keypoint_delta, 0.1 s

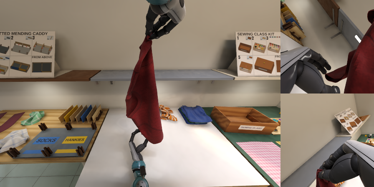R 34 -32 324, -35 47 81, 92 0 40, 0, tips 16 38 125, 21 50 126, 5 46 125. L 16 447 367, 55 -28 78, 82 0 -58, 43, tips 15 -18 125, 21 -76 125, 4 -76 125. Base. Head 0 28. Camera 1368, 0 46 89, 100 0 0

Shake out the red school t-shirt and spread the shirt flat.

R500500500496500498504500502t504533484i497478489m500490494 L503499502499483494490482497t500500500i500500500m500500500
